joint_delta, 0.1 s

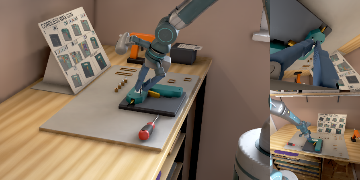R joints 12 13 123 -17 21 77, 534 -129 83, 38 -18 -91, 90 31 31, 7. Torso joints 116. Base. Camera 201 1349 628, 22 -91 -35, -97 -25 5

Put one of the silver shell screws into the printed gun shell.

R507501505535486460494 B500500500
